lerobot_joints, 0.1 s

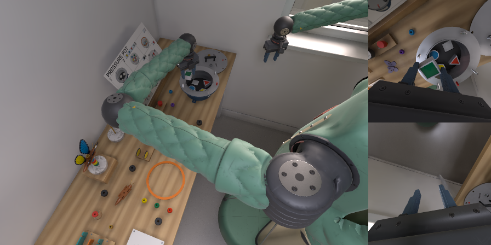R joints 87 77 -109 121 -103 71 -106, 586 -444 178, 0 1 -100, 45 89 1, 47. L joints 79 24 -96 91 80 -79 60, 794 -21 174, -1 0 -100, -15 -99 0, 52. Torso joints 834. Base. Camera 126 475 1073, 42 -28 -86, -61 -79 -4
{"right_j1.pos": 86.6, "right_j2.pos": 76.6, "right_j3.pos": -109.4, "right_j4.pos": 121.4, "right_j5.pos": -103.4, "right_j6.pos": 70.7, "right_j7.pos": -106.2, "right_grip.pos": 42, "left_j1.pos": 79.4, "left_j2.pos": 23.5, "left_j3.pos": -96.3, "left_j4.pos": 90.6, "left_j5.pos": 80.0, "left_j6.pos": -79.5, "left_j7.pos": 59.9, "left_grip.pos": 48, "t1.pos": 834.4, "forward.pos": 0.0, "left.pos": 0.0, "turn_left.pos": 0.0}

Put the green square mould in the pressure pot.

{"right_j1.pos": 86.7, "right_j2.pos": 76.7, "right_j3.pos": -109.3, "right_j4.pos": 121.5, "right_j5.pos": -103.3, "right_j6.pos": 70.8, "right_j7.pos": -106.1, "right_grip.pos": 42, "left_j1.pos": 79.0, "left_j2.pos": 17.3, "left_j3.pos": -96.5, "left_j4.pos": 84.0, "left_j5.pos": 79.9, "left_j6.pos": -79.1, "left_j7.pos": 57.4, "left_grip.pos": 42, "t1.pos": 832.8, "forward.pos": 0.0, "left.pos": 0.0, "turn_left.pos": 0.0}
